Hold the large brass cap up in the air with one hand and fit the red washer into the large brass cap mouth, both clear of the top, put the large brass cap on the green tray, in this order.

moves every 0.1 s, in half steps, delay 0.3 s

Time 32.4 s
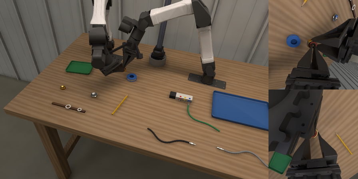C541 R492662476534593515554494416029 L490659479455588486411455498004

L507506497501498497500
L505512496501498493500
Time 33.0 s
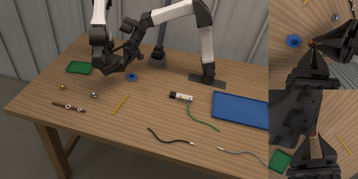C541 R492662476535593515554494416029 L491659479455588486411454497004

hold
hold
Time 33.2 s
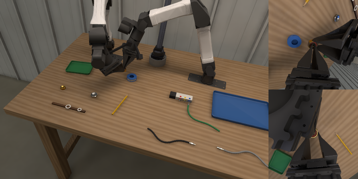C541 R492662476535593515554494416029 L490661479459590486409458496004

L502506499502500495495
L500504500500502496500
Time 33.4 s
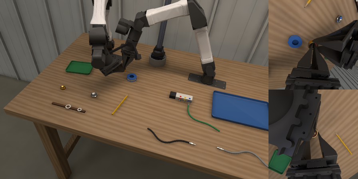C541 R492662476534593515554494416029 L490661478463592486408462495004

hold
L502502499
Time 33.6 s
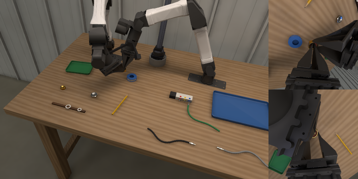C541 R492662476534593515554494416029 L490661478464592486407463495000

L503494501500500504500
L505482506499502512500
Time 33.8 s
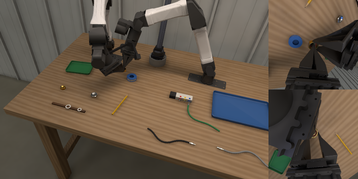C541 R492662476534593515554494416029 L490661479464592486407463496000

L516472521500502513500
L524466537498500510500
L524470542
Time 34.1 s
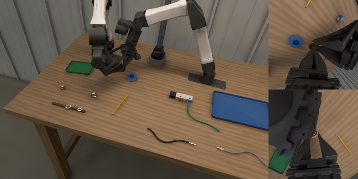C541 R492662476534593515554494416029 L490661479464592486407463496000

L522482532
L518492516
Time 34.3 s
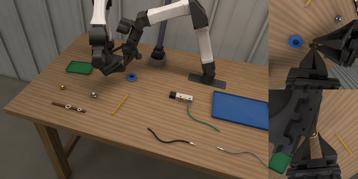C541 R492662476534593515554494416029 L491659480460591486409460496000

hold
hold
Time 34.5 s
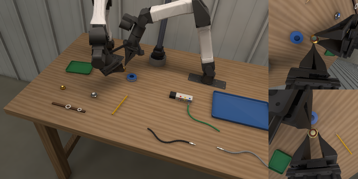C541 R492662476534593515554494416029 L493656484458590485410457497000

hold
R463502497502512499500
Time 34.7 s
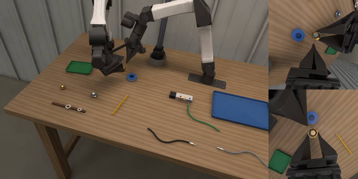C541 R492662476534593515554494416029 L494656486458590485410457497000

R422510494504522498500
R389514499505530497500
R375516508507532497500
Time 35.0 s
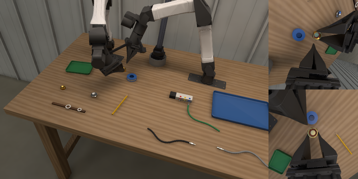C541 R492662476534593515554494416029 L494656486458590485410457497000

R377514520509532496500
R381514529509534496500
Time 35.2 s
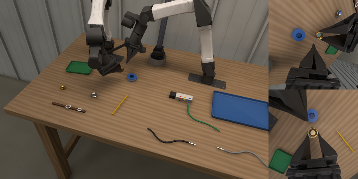C541 R487663476535593514549494413029 L494656486458590485410457497000

R387514542508534494500
R390516554508534494500
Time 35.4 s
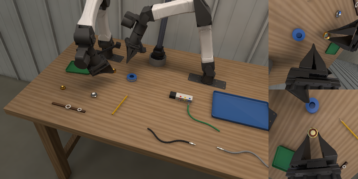C541 R476664475537592511541495409029 L494656486458590485410457497000

R396514566507534492500
R402510574507534490500
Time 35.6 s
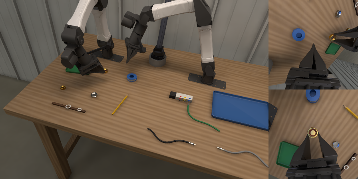C541 R465666477538592509531496405029 L494656486458590485410457497000

R411506584506536489500
R418508589505536487500
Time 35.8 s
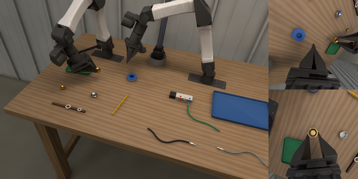C541 R455667481540591507521498402029 L494656486458590485410457497000

R435514588505534487500
R451524578503530488500
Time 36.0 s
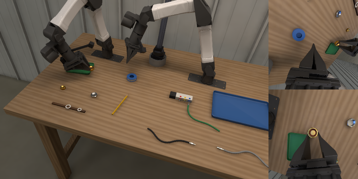C541 R445668487542591504511499401029 L494656486458590485410457497000

R472532557502520490500
R488534530
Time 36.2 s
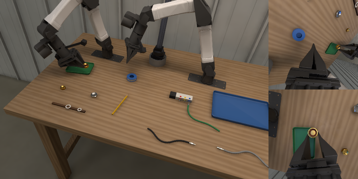C541 R437669494545589500500500400029 L494656486458590485410457497000

R497526512
hold
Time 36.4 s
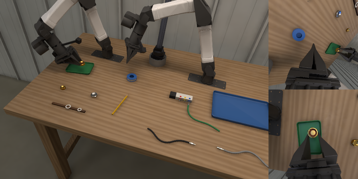C541 R432671501547588496491501400029 L494656486458590485410457497000

hold
hold
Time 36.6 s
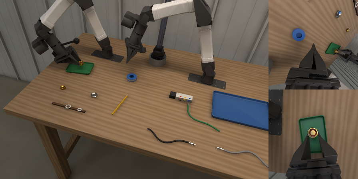C541 R430674504549587495487501401029 L494656486458590485410457497000

R506518504
R510532507498500496500
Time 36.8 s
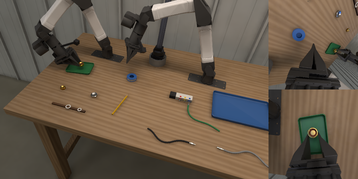C541 R430676504549587494487501401029 L494656486458590485410457497000

R510534507
R506528504
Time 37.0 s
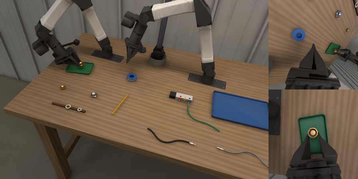C541 R430676504549587494487501401029 L494656486458590485410457497000

R503518501
hold
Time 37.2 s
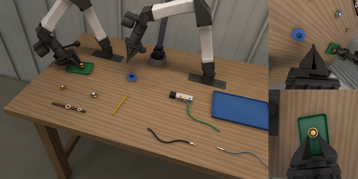C541 R431679505549587494487501401029 L494656486458590485410457497000

hold
R502508499501500497515
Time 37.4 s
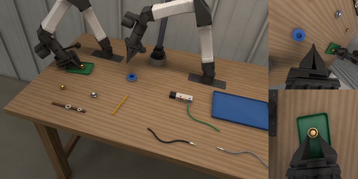C541 R431681505549587494487500401029 L494656486458590485410457497000

hold
hold
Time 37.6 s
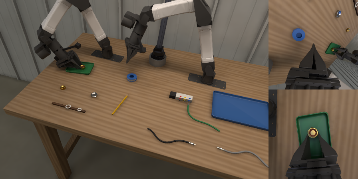C541 R431681505550587494487500401029 L494656486458590485410457497000

R498506501
R496494500499500503500
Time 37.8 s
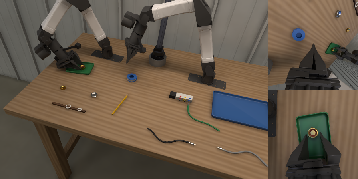C541 R431681505550586494487501401044 L494656486458590485410457497000

R490470498497500504500
R486444498496500506500
R479424499495500509500
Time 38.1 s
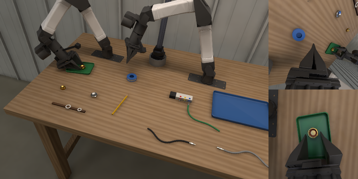C541 R431681505551586494487501401044 L494656486458590485410457497000

R477414502495500513500
R474408506494500516500
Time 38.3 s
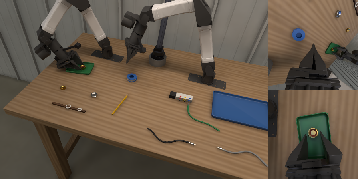C541 R431680505551586494487501401044 L494656486458590485410457497000

R478420506494500516500
R486448504
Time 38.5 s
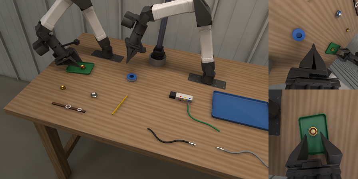C541 R430674505549587493487499401044 L494656486458590485410457497000

hold
hold
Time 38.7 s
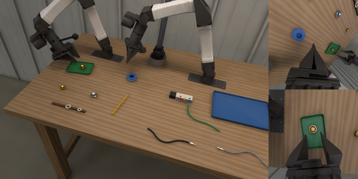C541 R427666505545589491487497401044 L494656486458590485410457497000

hold
hold
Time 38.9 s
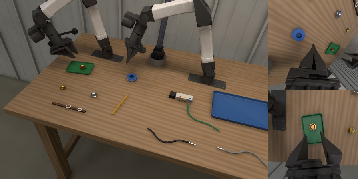C541 R426661505541591490487495401044 L494656486458590485410457497000

hold
hold
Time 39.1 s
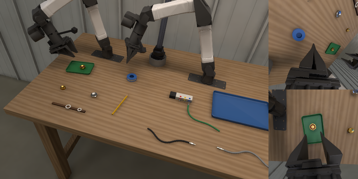C541 R426660505541590490487495401044 L494656486458590485410457497000

hold
hold
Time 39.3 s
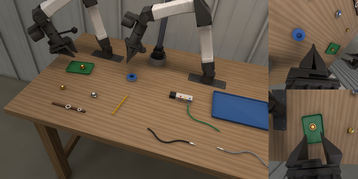C541 R426660505541590490487495401044 L494656486458590485410457497000

hold
hold
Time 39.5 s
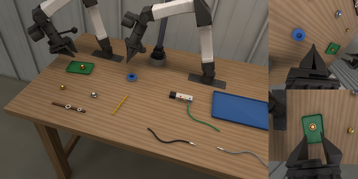C541 R426660505541590490487495401044 L494656486458590485410457497000

hold
hold
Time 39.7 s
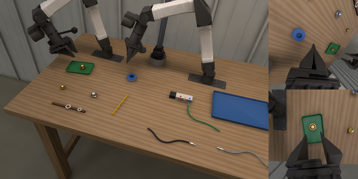C541 R426660505541590490487495401044 L494656486458590485410457497000

done
